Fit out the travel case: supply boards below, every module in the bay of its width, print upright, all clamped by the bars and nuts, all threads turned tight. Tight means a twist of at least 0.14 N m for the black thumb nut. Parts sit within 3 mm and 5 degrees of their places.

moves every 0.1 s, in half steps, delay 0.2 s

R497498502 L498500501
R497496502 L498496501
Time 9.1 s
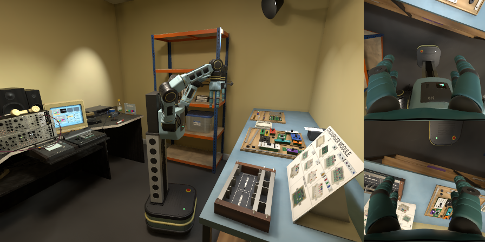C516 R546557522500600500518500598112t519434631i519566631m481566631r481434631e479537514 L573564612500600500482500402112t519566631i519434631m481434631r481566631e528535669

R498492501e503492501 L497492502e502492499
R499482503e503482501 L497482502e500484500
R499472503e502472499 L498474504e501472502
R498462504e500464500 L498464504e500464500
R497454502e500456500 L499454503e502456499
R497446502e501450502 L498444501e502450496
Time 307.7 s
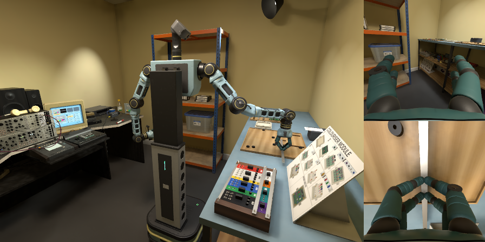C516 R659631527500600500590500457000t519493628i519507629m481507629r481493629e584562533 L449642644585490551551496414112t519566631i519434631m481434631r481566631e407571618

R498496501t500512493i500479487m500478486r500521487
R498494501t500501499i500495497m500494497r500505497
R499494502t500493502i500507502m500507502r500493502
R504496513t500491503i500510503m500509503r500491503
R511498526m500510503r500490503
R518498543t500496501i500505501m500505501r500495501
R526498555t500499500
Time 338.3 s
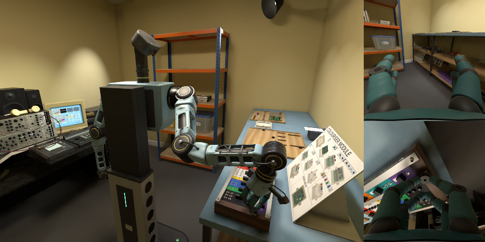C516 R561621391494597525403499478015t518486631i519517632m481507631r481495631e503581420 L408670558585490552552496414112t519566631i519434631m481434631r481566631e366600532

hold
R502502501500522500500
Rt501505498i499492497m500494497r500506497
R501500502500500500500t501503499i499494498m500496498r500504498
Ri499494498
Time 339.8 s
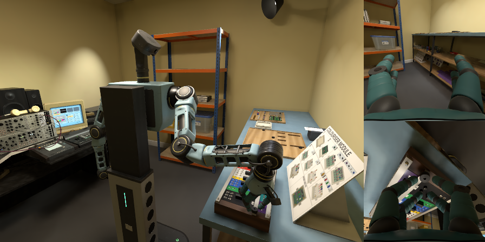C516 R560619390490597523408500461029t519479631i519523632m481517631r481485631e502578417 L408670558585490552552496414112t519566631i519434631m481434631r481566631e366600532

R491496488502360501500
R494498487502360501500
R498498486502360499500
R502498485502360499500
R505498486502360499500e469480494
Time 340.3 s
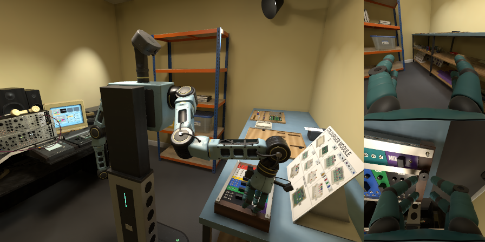C516 R558618387474596500497500400023t519480631i519520631m481519631r481481631e500569412 L408670558585490552552496414112t519566631i519434631m481434631r481566631e366600532

R507500488502362499500e466498503
R509500489500362500500e465528518
R512500491500362500500e465550530
R515498494500360500500e467564540
R516500498500360500500e470560541
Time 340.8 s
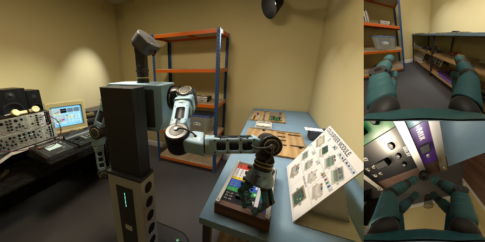C516 R559618384484597480578500438023t519480631i519520631m481519631r481481631e493570414 L408670558585490552552496414112t519566631i519434631m481434631r481566631e366600532

R517500502500360500500e471550539
R516500504498360501500e475540536
R514500506498360501500e477528529
R513500511498360501500e481520522
R512500513498360501500e487512514
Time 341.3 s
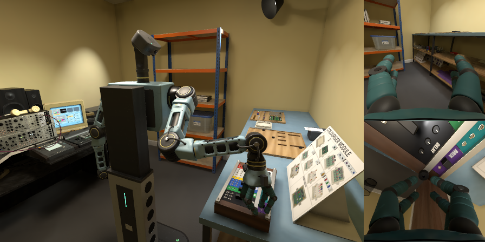C516 R563618383509597476594500535023t519480631i519520631m481519631r481481631e487580422 L407671558585490552552496414112t519566631i519434631m481434631r481566631e366600532

R511500516500360500500e493504506
R507500517500360500500e502500499
R505500517500360500500e511496493
R501504518500360500500e514486484
R498508517500360500500e516474475
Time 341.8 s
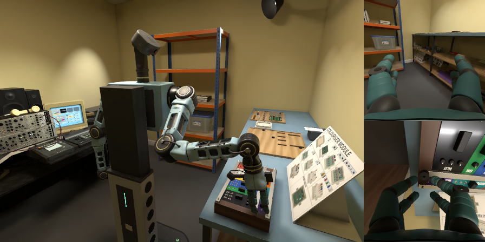C516 R566618387525597498508500600023t519480631i519520631m481519631r481481631e486581423 L408671558585490552552496414112t519566631i519434631m481434631r481566631e366600532

R494512516500360500500e519466470
R491512513502376499500e520468474
R494506510502418499500
hold
hold
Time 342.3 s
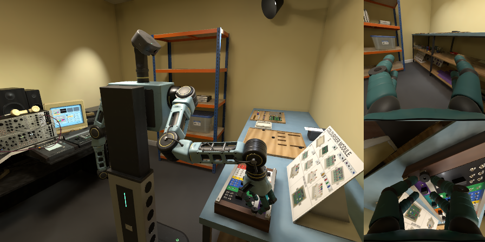C516 R564620390516597520425499566023t519480631i519520631m481519631r481481631e490576418 L408670558585490552552496414112t519566631i519434631m481434631r481566631e366600532

hold
hold
R501502502499506498500t500506500i500496500m500495500r500505500
R500504500499512498500
R502502499500522500500i500496500
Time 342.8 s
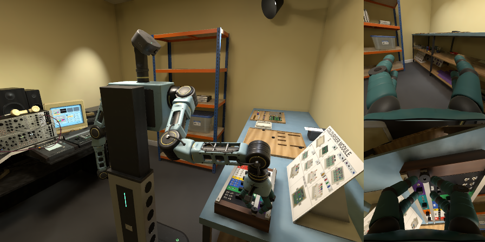C516 R564620390516597521422499562021t519481631i519519631m481519631r481481631e490575417 L408670558585490552552496414112t519566631i519434631m481434631r481566631e366600532

R504502499498536501500t500502499i500497499m500497499r500503499
R505502495498570501500t500505497i500491497m500493497r500507497
R508502492498608501500t500509496i500486495m500489495r500512495
R507500488500634500500i500487495e484540533
R505498486500644500500t500509497i500486495m500492497r500508497e493544535
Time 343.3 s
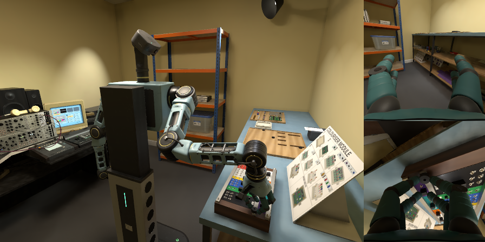C516 R565621389522597512451500587015t519485630i519517631m481510629r481490629e488578420 L408670558585490552552496414112t519566631i519434631m481434631r481566631e366600532

R500498484499648498500e502544537
R498500484499650498500e511542534
R494500485498650499500r500504498e523540531
R491500488498648501500e537538527
R489498491498648501500
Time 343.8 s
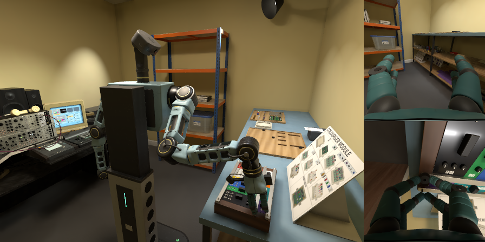C516 R565621384522597486553500585014t519485631i519516631m481506628r481494628e488587428 L408671558585490552552496414112t519566631i519434631m481434631r481566631e366600532

R488498493500650500500
R485498498500650500500
R484500500498650501500
R487500504498644501500e567512509
R488498508498640501500e527470462
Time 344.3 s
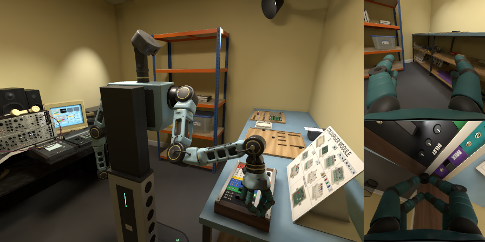C516 R561621383495597475598500481014t519485631i519516631m481506628r481494628e500594432 L408671558585490552552496414112t519566631i519434631m481434631r481566631e366600532

R489498511499640502500e496430424
R489498511501644502500e484410411
R490498515500648500500e494416427
R495498518500650500500e502434448
R499498519500650500500e507454467
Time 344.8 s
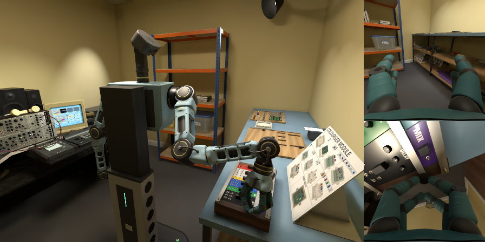C516 R558621385476597489542500409014t519484631i519515630m481506628r481494628e502583421 L407670558585490552552496414112t519566631i519434631m481434631r481566631e366600532

R503498518502650499500e507472481
R507498517500648500500e505490495
R509498516500648500500e499508504
R512498515500648500500e496522516
R516498512499650498500e486522516
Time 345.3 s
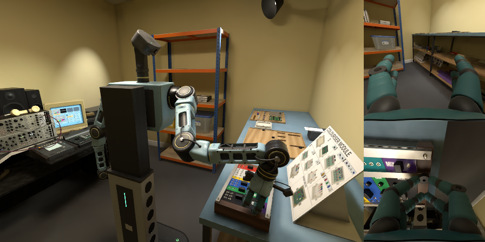C516 R559621390481597518430500428014t518485631i519515631m481506628r481494628e503577417 L408670558585490552552496414112t519566631i519434631m481434631r481566631e366600532

R517500508498650501500e483528521
R518498505498646501500e483536528
R513498503500608500500
R507498502500562500500
hold
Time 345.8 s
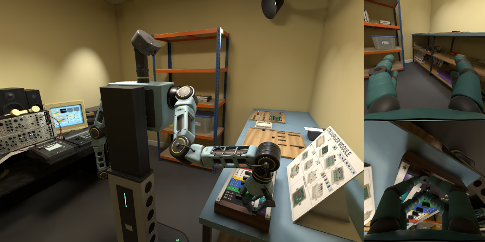C516 R562621391505597525402500519014t519485631i519516631m481506628r481494628e501584422 L408671558585490552552496414112t519566631i519434631m481434631r481566631e366600533

hold
R501498502
hold
R501498502500496500500t500505498i499492497m500498499r500502499
R499498502500490500500t500501500i500499500m500499500r500501500
R497494503500468500500t500498500i500502500m500502500r500498500
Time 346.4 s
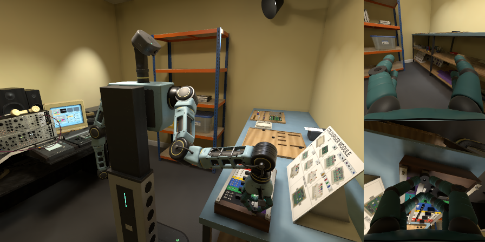C516 R563621391506597525403499524015t519485631i519516631m481506628r481494628e501585422 L408670558585490552552496414112t519566631i519434631m481434631r481566631e366600533

R492490502500428500500t500496500i500504500m500504500r500496500
R488486501500392500500
R485486498500370500500t500498500
R484486496500362500500i500499500m500505501r500495501
R485490492500360500500i500499500m500507502r500493502
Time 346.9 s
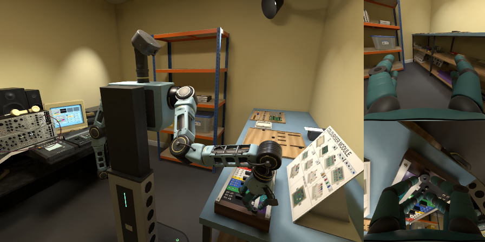C516 R561619391492597524405500470023t519481631i519520631m481510628r481490628e502579418 L408670558585490552552496414112t519566631i519434631m481434631r481566631e366600532

R487494489502360501500m500507502r500493502
R491498488502362501500t500499500m500506502r500494502
R494498487502362501500
R498498486500360500500
R500498485500360500500e475474490
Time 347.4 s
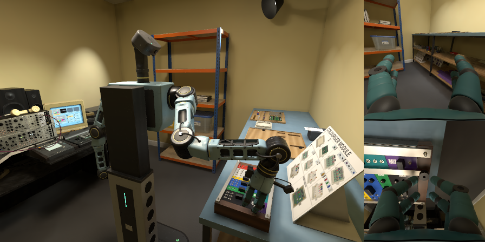C516 R558618387474596503487500401023t519480631i519519631m481518630r481482630e501570413 L408670558585490552552496414112t519566631i519434631m481434631r481566631e366600532

R505500486502360499500e470488498
R506500486502360501500e468500505
R511498489502360499500e465526518
R514498492500360500500e465550530
R515500496500360500500e468566542
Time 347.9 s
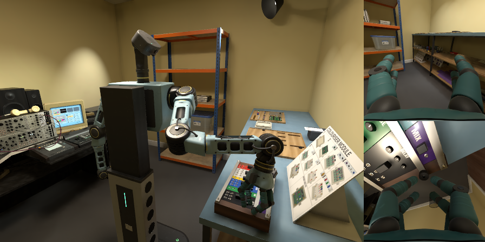C516 R559618383484597480579500438023t519480631i519519631m481519631r481481631e495567412 L408670558585490552552496414112t519566631i519434631m481434631r481566631e366600532

R516500498498360501500e471566545
R515500500498360501500e471548539
R516500504500362500500e472538535
R515500508501360502500e476524525
R515500510500360500500e483520521
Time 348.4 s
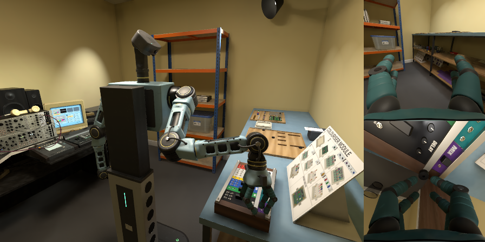C516 R563618383507597475597500526023t519480631i519519631m481519631r481481631e488579421 L408671558585490552552496414112t519566631i519434631m481434631r481566631e366600532

R511500511498360501500e487512514
R510500514500360500500e493504506
R507500517500360500500e500500500
R503500518500360500500e509496493
R501504518499360498500e512486484
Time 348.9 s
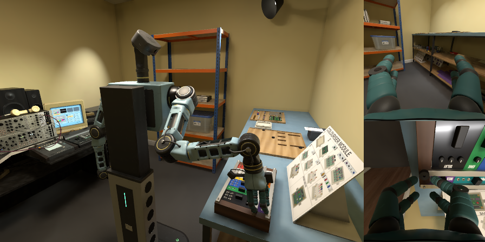C516 R566618386525597496518500598023t519480631i519519631m481519631r481481631e486581423 L407671558585490552552496414112t519566631i519434631m481434631r481566631e366600532

R497508518499360498500e514474475
R494512516500360500500e519466470
R492512515500376500500e522470473
R494506510500418500500
hold
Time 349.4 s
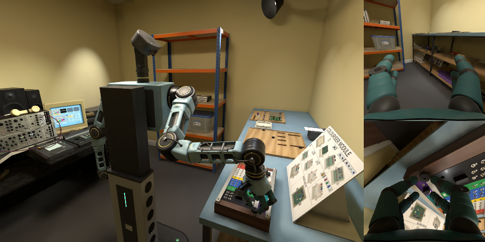C516 R564620390517597519428500569023t519480631i519519631m481519631r481481631e489576418 L408670558585490552552496414112t519566631i519434631m481434631r481566631e366600532

hold
hold
hold
R501502502500506500500t500503500i500497500m500498500r500502500
R502504501500514500500t500505500i500495500m500496500r500504500
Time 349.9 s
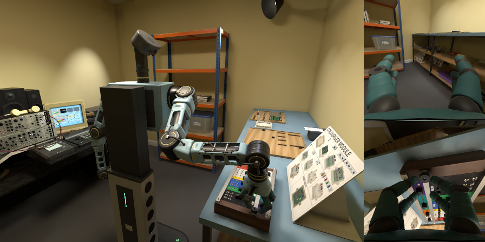C516 R564620390516597520421500562023t519480631i519519631m481519631r481481631e490575417 L408670558585490552552496414112t519566631i519434631m481434631r481566631e366600532

R502504499500522500500
R504502499500536500500t500501500i500499500m500499500r500501500
R507500494500570500500t500503499i500494498m500497499r500503499
R508500492500606500500t500506497i500489496m500492497r500508497
R507500488500634500500t500509496i500485494m500489495r500512495e482538534
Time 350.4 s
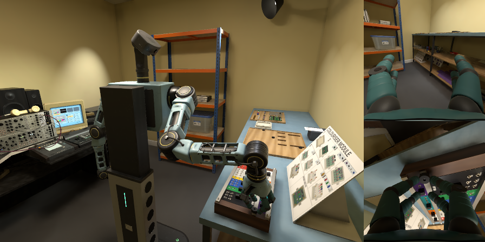C516 R565621389519597516436500577018t519483631i519517631m481516630r481484631e489577419 L407671558585490552552496414112t519566631i519434631m481434631r481566631e366600532

R505500486498644501500t500507497m500491496e492542538
R502500485498648499500t500508498i500486495m500493498e502544537
R498498484498650499500m500496499r500503499e511542532
R494498485499650498500e523540529
R490500486500650500500t500508497e537538527
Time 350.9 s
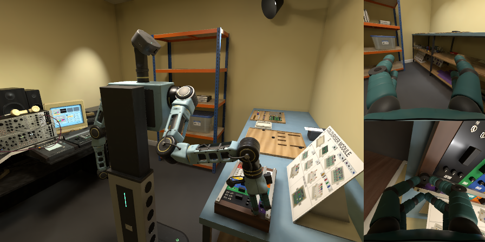C516 R565621385523597489544500590014t518485631i519516631m481506627r481493627e487585426 L408671558585490552552496414112t519566631i519434631m481434631r481566631e366600532

R489500491500648500500e549536526
R488500493498648501500e560532523
R484498496498650501500e568530521
R484498500499650502500e574524521
R485498504499648502500e566508505
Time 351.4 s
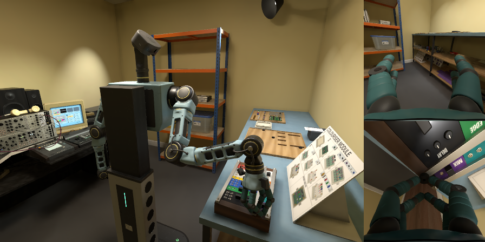C516 R562621383501597475600500503014t518485631i519515631m481506627r481493627e497593432 L408671559585490552552496414112t519566631i519434631m481434631r481566631e366600532

R488498508499644502500e524464458
R489500511498644501500e493426421
R487498512498646501500e484410411
R490498515500648500500e494418427
R493498519502650499500e503436449
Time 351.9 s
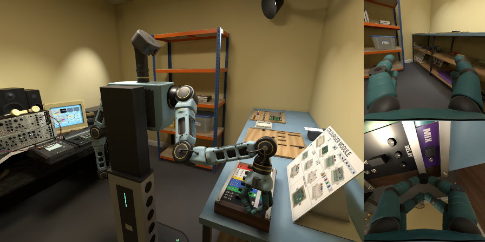C516 R558621384479597484559499419014t518484631i519514631m481506627r481493627e502586423 L407671558585490552552496414112t519566631i519434631m481434631r481566631e366600532

R499498519502650499500e507454467
R501498520500650500500e506474484
R505498519500648500500e505494495
R509498518500648500500e500510506
R512498515500648500500e498524515
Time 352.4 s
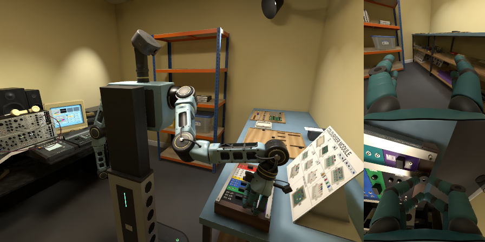C516 R558621389478597514446500416014t518484631i519515631m481506627r481493627e503577417 L408670558585490552552496414112t519566631i519434631m481434631r481566631e366600532

R516498512500648500500e488522516
R517500508498648501500e484528523
R518498505498644501500e483536530
R513498503500606500500
R507498502500558500500
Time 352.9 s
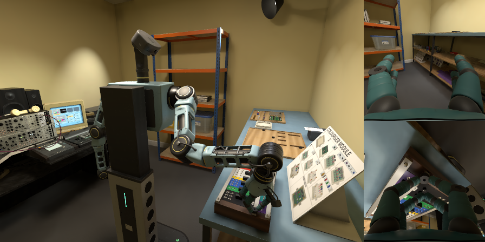C516 R561621391499597526400500498014t518485630i519516631m481506627r481493627e501582421 L407670558585490552552496414112t519566631i519434631m481434631r481566631e366600532

hold
hold
hold
hold
hold
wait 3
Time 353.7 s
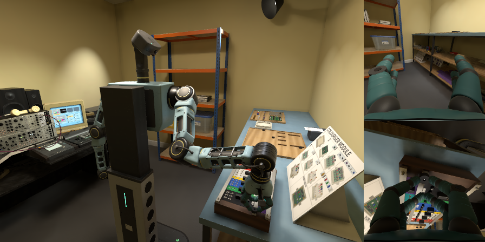C516 R562621391506597525403500523014t518485630i519516631m481506627r481493627e501585423 L408670558585490552552496414112t519566631i519434631m481434631r481566631e366600532

R499496502500492500500t500504498i499492497m500498499r500502499
R499494502500478500500t500501500i500499500m500499500r500501500
R495490504500440500500t500498500i500502500m500502500r500498500
R488486503500402500500t500497500i500503500m500504500r500496500
R485484498500376500500m500503500r500497500
R484486494500364500500t500499500m500504500r500496500
R485490492500362500500t500499500m500506502r500494502
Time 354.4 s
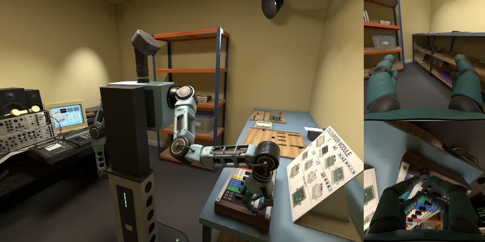C516 R561620391496597525401500485020t518482631i519518631m481509627r481491627e502580418 L408670558585490552552496414112t519566631i519434631m481434631r481566631e366600532

R487494491501360502500m500507503r500493503
R491496488501360502500m500507503r500494503
R492498488502360501500m500505502r500495502
R496498487502360499500
R500498485502360499500m500502501e476470488
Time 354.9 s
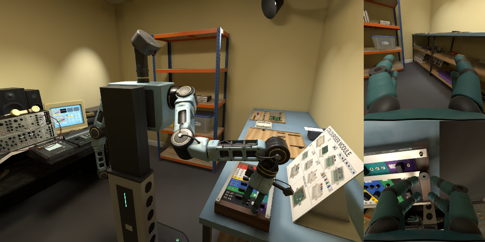C516 R558618388475596507471499404022t518481631i519519631m481517630r481483630e501570413 L408670558585490552552496414112t519566631i519434631m481434631r481566631e366600532

R505498486502360499500e472482495
R506500486500362500500e469496502
R509500489500362500500e466520513
R512500491501360502500e466544526
R515498494501360502500e469562538
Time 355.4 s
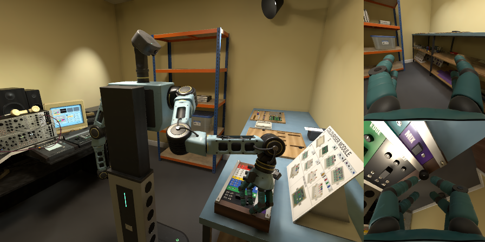C516 R559618384481597482567500426022t518481631i519519631m481519631r481481631e495567412 L408670558585490552552496414112t519566631i519434631m481434631r481566631e366600532

R516498498501360502500e470560541
R516500500500360500500e469550540
R515500502500360500500e471542537
R516500506500360500500e474532532
R515500508500360500500e480526526
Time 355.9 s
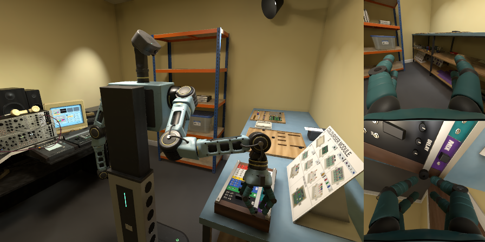C516 R562618383505597475598500520022t518481631i519519631m481519631r481481631e488578420 L408670558585490552552496414112t519566631i519434631m481434631r481566631e366600532

R514500513498360501500e484514517
R511500516500360500500e492510510
R507500517500360500500e496500501
R505500517500360500500e507498496
R501504518499360498500e511488487
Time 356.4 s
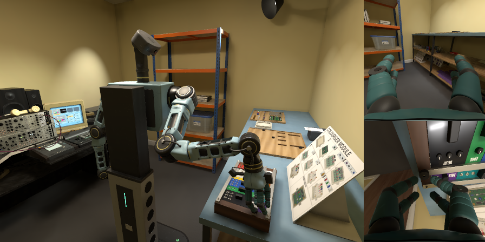C516 R565618386523597492533500594022t518481631i519519631m481519631r481481631e486581423 L408671558585490552552496414112t519566631i519434631m481434631r481566631e366600532

R498506517499360498500e515478477
R494510516500360500500e517470472
R492510515500368500500
R492508510502406499500
R496504507500450500500
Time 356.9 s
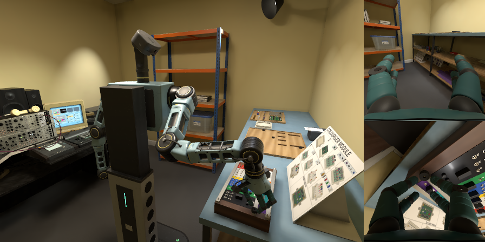C516 R565620389521597514445500583022t518481631i519519631m481519631r481481631e489577419 L408670558585490552552496414112t519566631i519434631m481434631r481566631e366600532

hold
hold
R501498502500500500500
hold
hold
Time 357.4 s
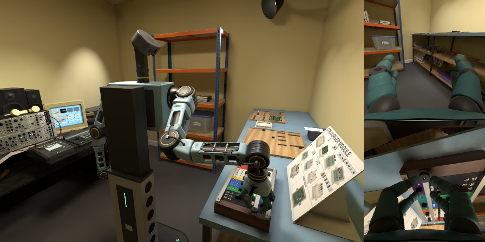C516 R564620390515597520421500562022t518481631i519519631m481519631r481481631e490575417 L408670558585490552552496414112t519566631i519434631m481434631r481566631e366600532

R500502500500506500500t500504501i500495500m500495500r500504501
R502504499500512500500
R502502499500522500500t500504500r500504500
R504502499500534500500t500502499i500495498m500496498r500503498
R505502496498564501500t500505497i500490496m500492496r500508496
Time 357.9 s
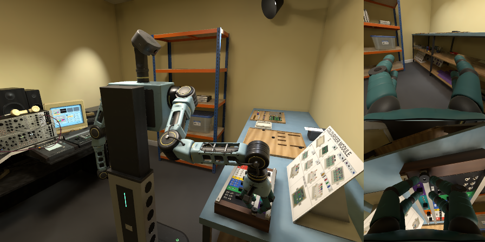C516 R564621390517597519427499568017t518483632i519517632m481515631r481485631e490576418 L407671558585490552552496414112t519566631i519434631m481434631r481566631e366600532

R508502492498594501500t500508496i500486494m500488495r500511495
R508500490500618500500e484536531
R505500488499626498500t500508497i500486494m500493497r500507497e491540534
R503500487499628498500i500486495e497540534
R500500485498628499500e504536530
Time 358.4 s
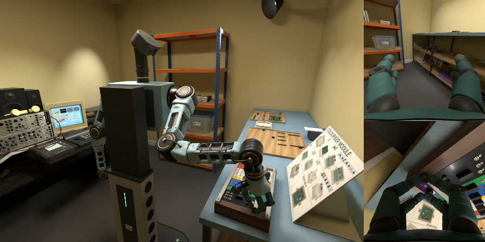C516 R565621387525597502491500600014t518485630i519515630m481506627r481493627e487581423 L407671558585490552552496414112t519566631i519434631m481434631r481566631e366600532

R498500486498630501500e514534527
R494502487500630500500t501505499i500489497m500499500r500502500e523534525
R492502488500630500500t501503500i500492498m500502501r500499501e531532523
R491502490500628500500e539532522
R488500493498628501500e547530520
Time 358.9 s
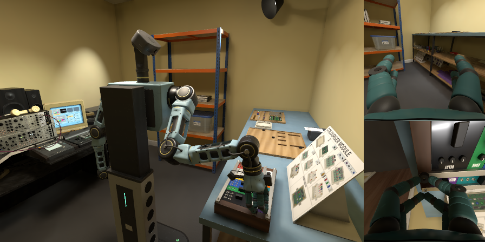C516 R564621384516597481576500565015t519485631i519516631m481507628r481492628e490589429 L407671559585490552552496414112t519566631i519434631m481434631r481566631e366600532

R486502495498628501500t500505498i500489496m500498499r500502499e555528520
R487502497498630501500t500507497i500487495m500495498r500504498
R486502502498622501500
R490502503498588501500
Rt500505499i500490497m500499500r500501500
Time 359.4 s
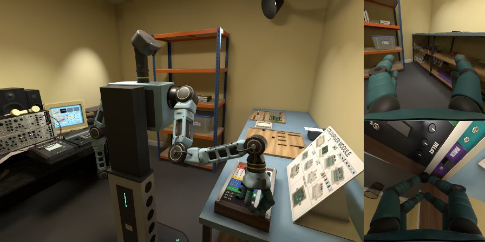C516 R561621383495597475598500479013t519485630i519515631m481506628r481493628e501594433 L408671559585490552552496414112t519566631i519434631m481434631r481566631e366600532

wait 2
R500502500
hold
Rt500503499i500495498m500499500r500501500
R500504500t500501500i500501500m500500499r500500499
R500504500501496502500t500498500i500502500m500502500r500498500
R502504499501488502500t500496500i500504500m500504500r500496500
R504504499501468502500
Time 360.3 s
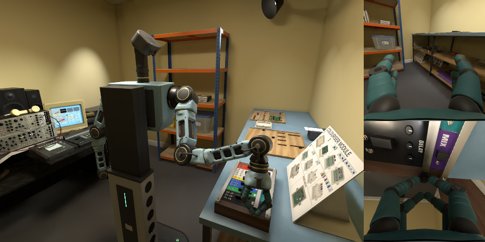C516 R560621383491596475594500466016t518484631i519516631m481507628r481492628e504595434 L408671559585490552552496414112t519566631i519434631m481434631r481566631e366600532

R508502500502442499500
R508500500502438499500m500506501r500495501
R504498501500456500500m500507502r500494502
Rm500507502r500494502
R501500502m500505502r500495502
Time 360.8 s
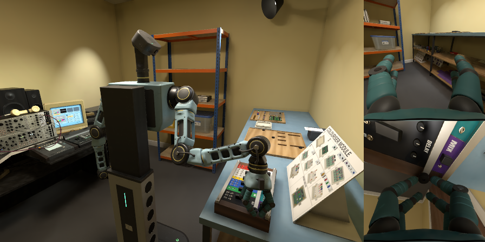C516 R561621383499597474600501498023t518481631i519519631m481514629r481486629e500594432 L408671558585490552552496414112t519566631i519434631m481434631r481566631e366600532

hold
Rm500502501
hold
Rr500499500
Rm500501500
R500500500
hold
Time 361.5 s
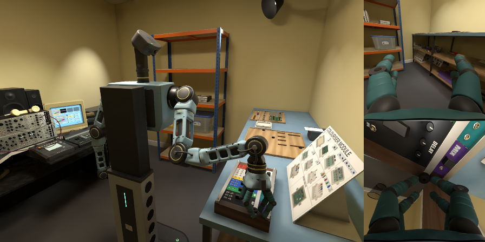C516 R561621382499597474600501500023t518481631i519519631m481519631r481481631e499594432 L408670558585490552552496414112t519566631i519434631m481434631r481566631e366600532

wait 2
Rt500504500i500495500m500495500r500505500
hold
Rt500504500i500495500m500495500r500505500
Rt500499500i500500499m500495500r500505500
Rt500504499i500492497m500494498r500506498
Rt500513495i500479491m500482492r500517492
Rt500521490i500469484m500473484r500526484
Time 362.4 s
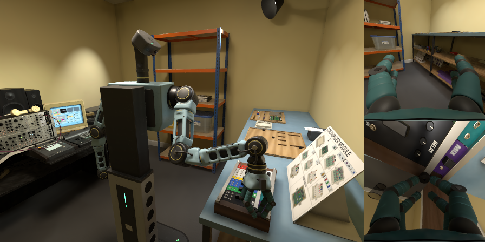C516 R561621382499597474600501500019t518482631i519517631m481513631r481487631e499593432 L408670558585490552552496414112t519566631i519434631m481434631r481566631e366600532

Rt500522489i500468482m500475484r500525484
Ri500467482r500522486
R499498504501508498500
R497500505501516498500i500468481
R495500505501528498500
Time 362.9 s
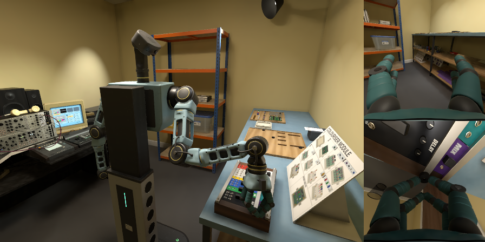C516 R561622382499597474600500499013t518486630i519514631m481505627r481495627e499594432 L408670558585490552552496414112t519566631i519434631m481434631r481566631e366600532

R495498505500538500500
R495498505500544500500
R495498505500548500500
R496498507500548500500
R496498507500548500500
